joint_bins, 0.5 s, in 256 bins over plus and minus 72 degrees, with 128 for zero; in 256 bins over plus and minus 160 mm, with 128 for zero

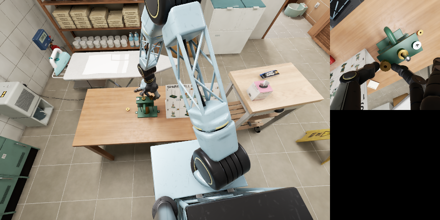R joints -18 43 3 115 -7 22 -22, 608 206 1037, 1 0 -100, 66 75 0, 29, tips 0 -26 176, 30 123 158, 0 27 178, -30 123 158. Torso joints 748. Base. Camera 6 193 1882, 49 -7 -87, -15 -99 0

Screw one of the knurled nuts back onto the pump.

112 128 108 128 165 129 192 19 128 135 126 128 119 136 128 115 124 128 119 135 128 128 128 128
